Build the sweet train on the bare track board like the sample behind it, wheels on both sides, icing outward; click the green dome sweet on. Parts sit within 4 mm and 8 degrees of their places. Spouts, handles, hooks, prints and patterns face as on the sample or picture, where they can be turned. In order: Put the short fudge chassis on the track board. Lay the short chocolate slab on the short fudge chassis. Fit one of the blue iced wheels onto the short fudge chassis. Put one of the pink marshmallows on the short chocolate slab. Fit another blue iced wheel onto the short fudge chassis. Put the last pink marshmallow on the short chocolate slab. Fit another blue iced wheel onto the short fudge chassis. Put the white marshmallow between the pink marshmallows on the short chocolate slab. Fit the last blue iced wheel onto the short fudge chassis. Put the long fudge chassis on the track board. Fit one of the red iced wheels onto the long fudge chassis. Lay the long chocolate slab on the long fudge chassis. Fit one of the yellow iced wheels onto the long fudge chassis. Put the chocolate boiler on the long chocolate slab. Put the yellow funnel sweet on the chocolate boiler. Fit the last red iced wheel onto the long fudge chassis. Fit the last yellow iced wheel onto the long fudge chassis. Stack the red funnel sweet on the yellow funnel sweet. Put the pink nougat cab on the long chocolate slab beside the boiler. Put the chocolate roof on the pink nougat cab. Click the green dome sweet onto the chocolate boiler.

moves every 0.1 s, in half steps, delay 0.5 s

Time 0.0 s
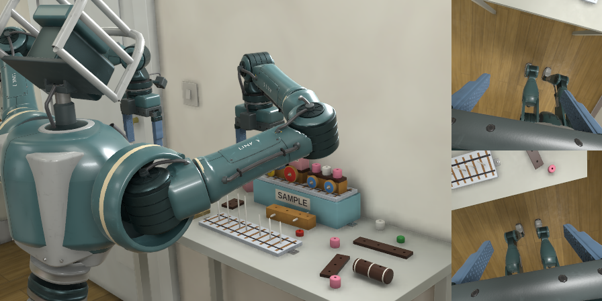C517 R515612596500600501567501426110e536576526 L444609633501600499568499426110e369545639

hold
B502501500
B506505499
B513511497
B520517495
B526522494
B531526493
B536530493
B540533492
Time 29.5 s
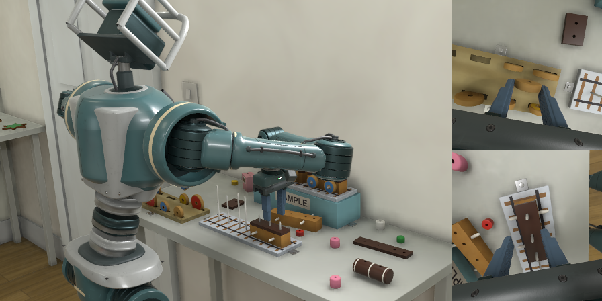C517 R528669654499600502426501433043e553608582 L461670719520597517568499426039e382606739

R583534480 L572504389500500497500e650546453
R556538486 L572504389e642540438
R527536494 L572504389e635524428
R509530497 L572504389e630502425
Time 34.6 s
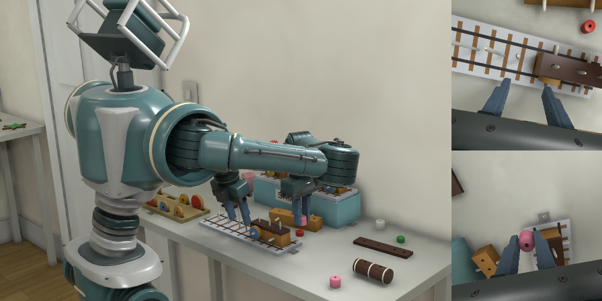C517 R538669648500600501426501433023e554607574 L496675666518597515568498426050e449628723

L406494587491500511500
L409492587491500511500
L409492587493500512500
L409494585494500511500
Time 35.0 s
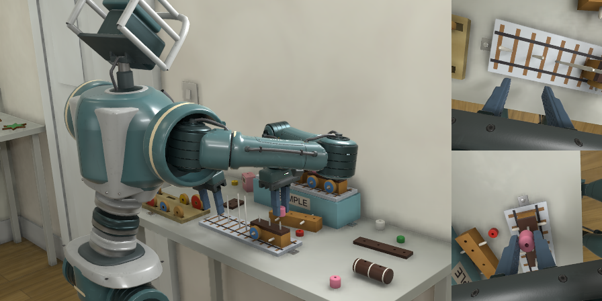C517 R528666649501600501426501433023e554606578 L478674684512599509568498426050e423622738

L414496581494500508500
L427500571
L446504556
L465510536500500503500
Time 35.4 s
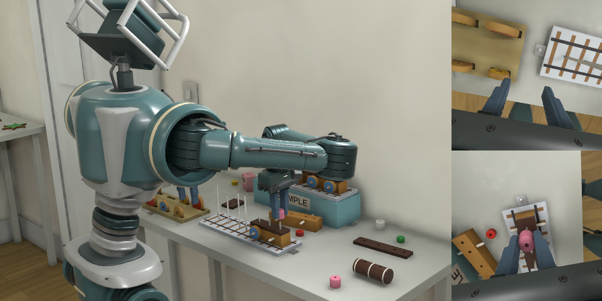C517 R528667649500600501426501433023e554607578 L459672702505600502567498426050e392610741

L482516516
L496516504
hold
hold
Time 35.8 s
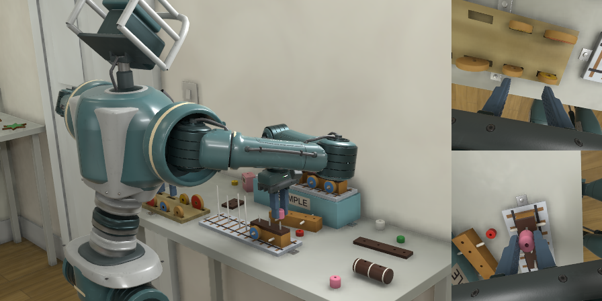C517 R528667649500600501426501433023e554607578 L443672717502600499567498426050e371600735

hold
L499512501
L499522501
L499518501
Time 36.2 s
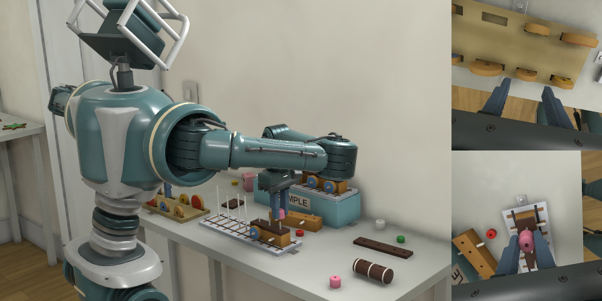C517 R528667649500600501426501433023e554607578 L441675719501600499567499426050e370599734

hold
hold
hold
R499504501 L500522500
R499508501 L500542500500500500497
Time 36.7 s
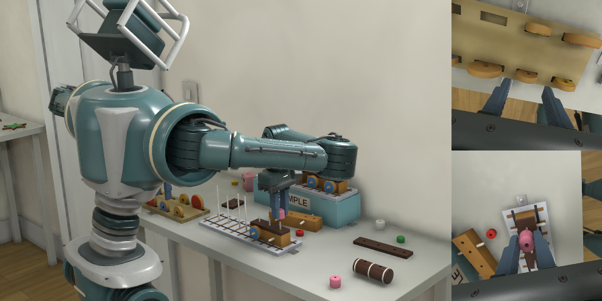C517 R528667649500600501426501433023e554607578 L441677719500600499567499426050e370600734

R500516500 L500544500
R501522501 L500528500500500500497
R500528500 L500514500
R499530501 L499504499501500499497
R500524500
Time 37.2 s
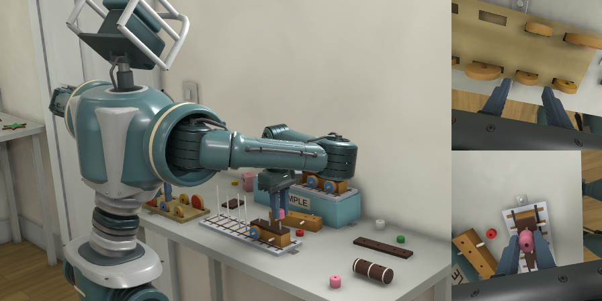C517 R528668649500600501426501433023e554607578 L441681719500600499568499426050e371602735

R500514500 L500500500500500500497
R500508500
L500500500500500500497
R500500500
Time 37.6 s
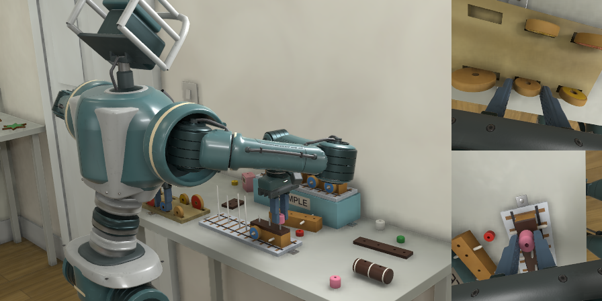C517 R528672649500600501426501433023e553610578 L441686719500600499568499426041e372603735

L500500500
R500500500500500500513 L500498500
L500488500
L501474499
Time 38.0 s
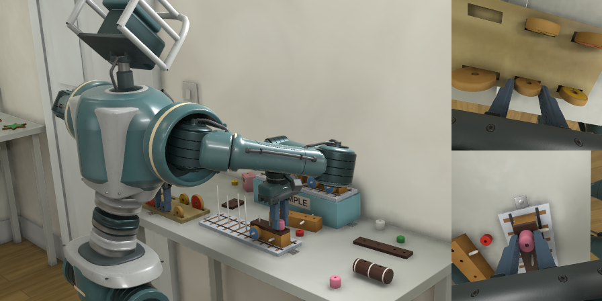C517 R528675649500600501426501433023e553611578 L441686719501600500568499426039e372603735

L507452493
R500496500 L518436484
R500486500 L541438459
R503474497 L562454434e577528532
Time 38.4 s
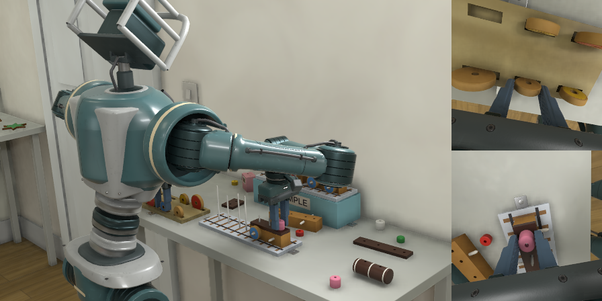C517 R528675649500600501426501433034e553611578 L441685719501600500567499426039e372602735

R509468483 L578478416
R518466464 L584494411
R533480433 L587506405
R546496408 L587508405
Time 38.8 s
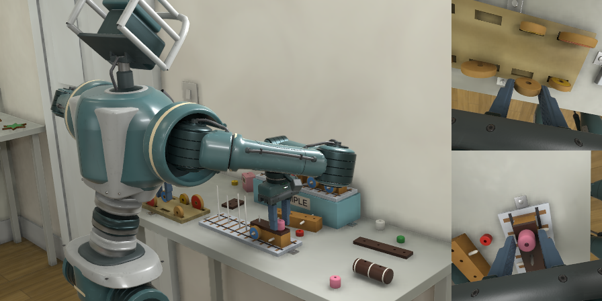C517 R528674649500600501426501433036e553610578 L445673715501600500568499426039e374602736

R553512390 L587508405e651548482
R556518384 L587508405e645538468
R556520382 L588508407e639532455
R556520384 L588508407500500497500
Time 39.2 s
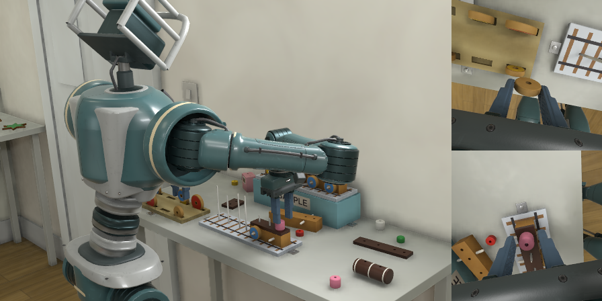C517 R532668642501600501426501433036e554607569 L462671697500600500567500426039e401613742

R555522386 L588508407
R552522394 L588508407
R543520414 L587508405
R532520437 L585508407
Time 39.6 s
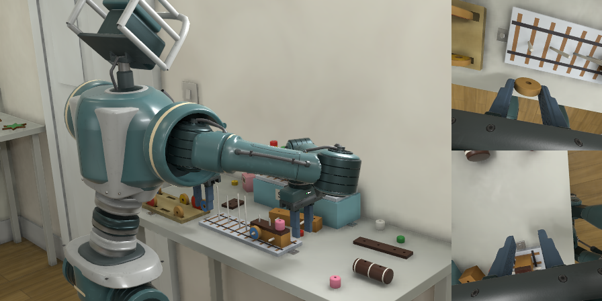C517 R543671618500600501426501433036e547604543 L480673677500600500568500426039e432622735

R518522464 L582512412e579500412
R506522486 L575516422e565496417
R501514499 L557524441
L537530460
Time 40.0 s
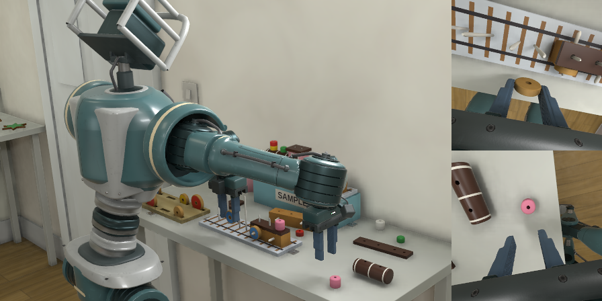C517 R554676597500600501426501433036e537600525 L498674658501600500568500426039e455626720

L518532481
L506528495
L501518501
hold
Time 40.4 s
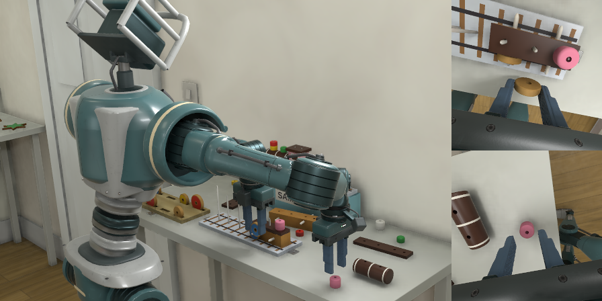C517 R556680592500600501426501433036e535600523 L513678642500600500568500426039e469627703

hold
hold
R500510500 L501502501
R500520500 L504502502
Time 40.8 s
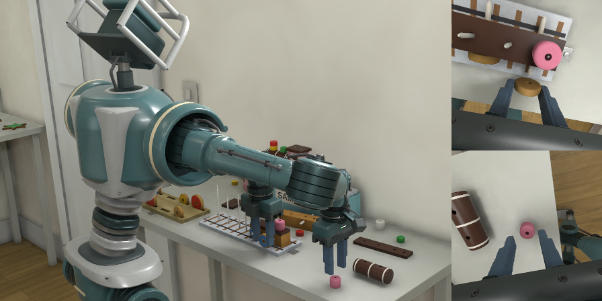C517 R556680592501600501426501433036e535600523 L515683639501600500568499426039e470629700

R499534499 L510502507
R499540501 L515500513
R500534500 L518500519
R500522500 L518500516
R500510500 L515500513
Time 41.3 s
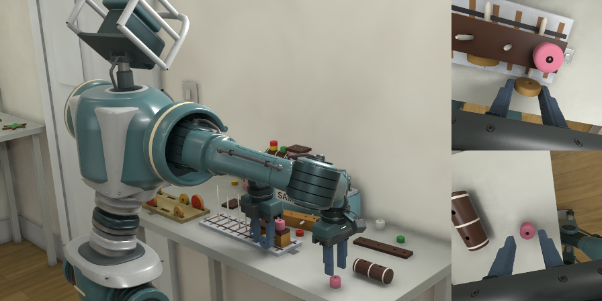C517 R556681592500600501426501433036e535600524 L516684640501600500568499426039e469629700

L511500509501500499500
hold
hold
R500500500
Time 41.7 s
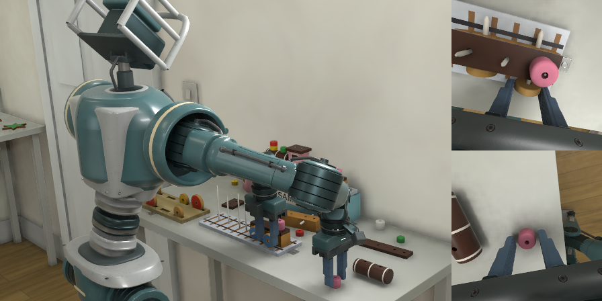C517 R556688592501600501426501433036e536602526 L519684643501600500568499426039e470628700

hold
R500500500499500501487
hold
R500500500500500500500
R500500500
hold
